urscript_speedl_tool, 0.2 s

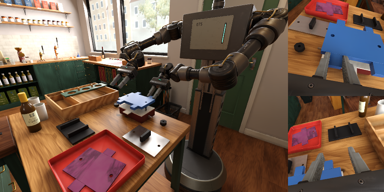R -148 205 665, -55 54 -64, -76 0 65, 54. L 38 279 671, -54 55 -64, -76 0 64, 27. Camera 382, -1 38 92, 100 2 0

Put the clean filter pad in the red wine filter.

speedl(in_tool([0.000, 0.000, 0.000, 0.00, 0.00, 0.00]), a=5) # right
rq_move(130) # right
speedl(in_tool([-0.014, 0.002, 0.007, 0.01, 0.03, 0.00]), a=5) # left
rq_move(254) # left
